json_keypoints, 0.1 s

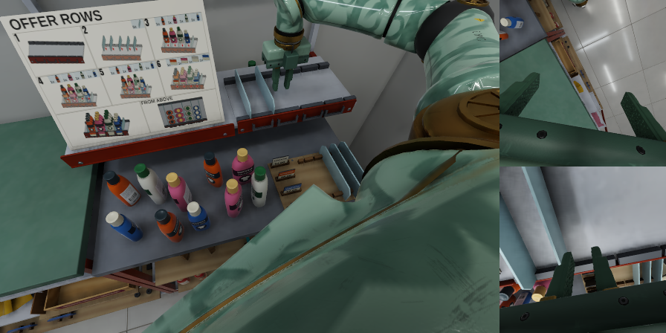R 446 -475 1050, 1 -1 -100, -44 -90 0, 24. L 325 379 1350, 1 0 -100, -43 90 0, 110. Base. Head -41 56. Camera 91 -46 1455, 42 -36 -83, -66 -75 0
{"right": {"points": [444.3, -474.5, 1170.4, 455.7, -455.3, 1050.5, 436.3, -495.1, 1050.4]}, "left": {"points": [324.4, 378.3, 1469.7, 297.1, 437.5, 1349.9, 353.1, 320.2, 1349.6]}, "base": [0.0, 0.0, 0.000], "head": [-0.717, 0.986]}

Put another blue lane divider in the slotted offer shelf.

{"right": {"points": [391.4, -481.0, 1152.0, 401.3, -461.9, 1031.9, 381.9, -501.7, 1032.1]}, "left": {"points": [323.6, 378.3, 1469.9, 296.4, 437.6, 1350.0, 352.4, 320.3, 1349.8]}, "base": [0.0, -0.1, 0.000]}
